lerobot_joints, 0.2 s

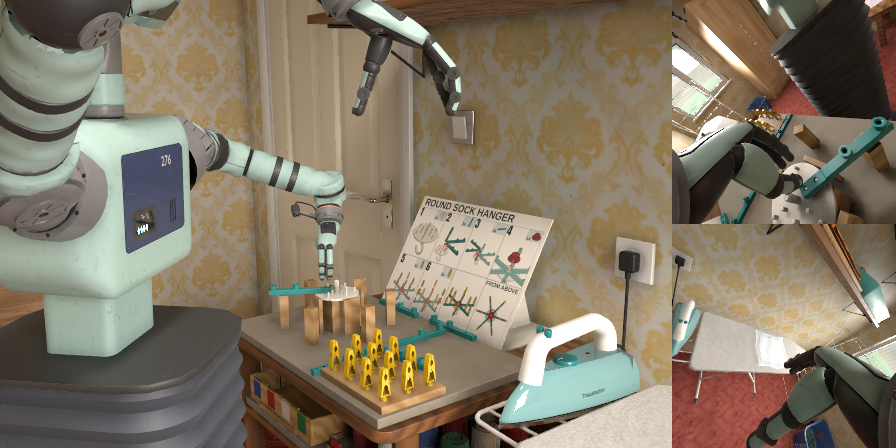R joints 121 69 -78 106 -119 103 -147, 452 -146 538, 0 0 -100, 100 0 0, 81, tips 13 -10 103, 18 89 104, 3 90 105. L joints -40 79 20 88 153 -93 -75, 196 544 149, -5 -3 -100, -28 96 -1, 18, tips 13 -24 105, 18 -54 106, 3 -55 105. Torso joints 332. Base. Camera 534 -905 567, -20 96 -20, 98 20 -3
{"right_j1.pos": 121.0, "right_j2.pos": 69.0, "right_j3.pos": -77.6, "right_j4.pos": 106.4, "right_j5.pos": -119.0, "right_j6.pos": 103.1, "right_j7.pos": -147.2, "right_grip.pos": 100, "right_thumb_x.pos": 12.6, "right_thumb_y.pos": -10.3, "right_thumb_z.pos": 103.3, "right_index_x.pos": 17.8, "right_index_y.pos": 89.0, "right_index_z.pos": 104.3, "right_middle_x.pos": 3.4, "right_middle_y.pos": 89.6, "right_middle_z.pos": 105.3, "left_j1.pos": -40.3, "left_j2.pos": 79.5, "left_j3.pos": 20.2, "left_j4.pos": 88.2, "left_j5.pos": 153.1, "left_j6.pos": -92.6, "left_j7.pos": -74.7, "left_grip.pos": 22, "left_thumb_x.pos": 12.9, "left_thumb_y.pos": -24.0, "left_thumb_z.pos": 104.8, "left_index_x.pos": 18.1, "left_index_y.pos": -54.4, "left_index_z.pos": 106.0, "left_middle_x.pos": 3.1, "left_middle_y.pos": -54.9, "left_middle_z.pos": 105.2, "t1.pos": 332.1, "forward.pos": 0.0, "left.pos": 0.0, "turn_left.pos": 0.0}

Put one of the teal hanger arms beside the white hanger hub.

{"right_j1.pos": 120.5, "right_j2.pos": 68.9, "right_j3.pos": -77.6, "right_j4.pos": 106.7, "right_j5.pos": -119.1, "right_j6.pos": 102.7, "right_j7.pos": -146.8, "right_grip.pos": 100, "right_thumb_x.pos": 12.6, "right_thumb_y.pos": -10.3, "right_thumb_z.pos": 103.3, "right_index_x.pos": 17.8, "right_index_y.pos": 89.0, "right_index_z.pos": 104.3, "right_middle_x.pos": 3.4, "right_middle_y.pos": 89.6, "right_middle_z.pos": 105.3, "left_j1.pos": -34.7, "left_j2.pos": 81.1, "left_j3.pos": 16.5, "left_j4.pos": 90.5, "left_j5.pos": 149.9, "left_j6.pos": -84.6, "left_j7.pos": -68.3, "left_grip.pos": 24, "left_thumb_x.pos": 13.0, "left_thumb_y.pos": -23.7, "left_thumb_z.pos": 104.8, "left_index_x.pos": 18.1, "left_index_y.pos": -55.9, "left_index_z.pos": 106.0, "left_middle_x.pos": 3.1, "left_middle_y.pos": -55.6, "left_middle_z.pos": 105.1, "t1.pos": 334.7, "forward.pos": 0.0, "left.pos": 0.0, "turn_left.pos": 0.0}
